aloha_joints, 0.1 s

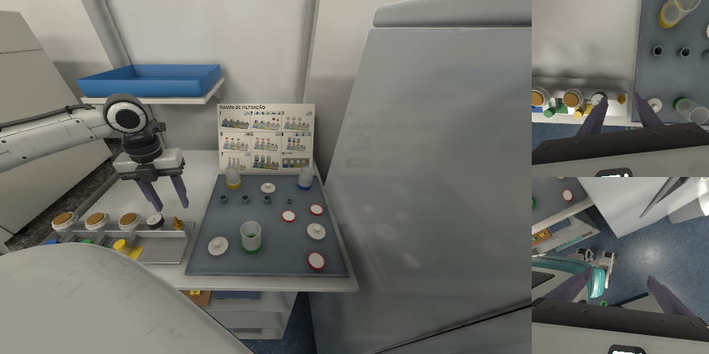R joints -9 113 71 140 153 -103 75, 161 -243 1179, 0 0 -100, 0 -100 0, 128. L joints 94 101 -87 126 93 -96 67, 289 444 991, 0 1 -100, 67 -75 -1, 59. Torso joints 394. Base. Head 31 40. Camera 142 44 1373, 65 40 -64, 52 -85 0
[1.634, 1.761, -1.513, 2.191, 1.627, -1.683, 1.161, 0.46, -0.165, 1.967, 1.245, 2.447, 2.664, -1.798, 1.318, 1.00, 0.394, 0.000, 0.000, 0.000, 0.549, 0.699]

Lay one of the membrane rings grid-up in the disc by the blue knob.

[1.604, 1.599, -1.518, 2.176, 1.620, -1.641, 1.238, 0.46, -0.165, 1.967, 1.244, 2.447, 2.663, -1.798, 1.317, 1.00, 0.394, 0.000, 0.000, 0.000, 0.549, 0.699]
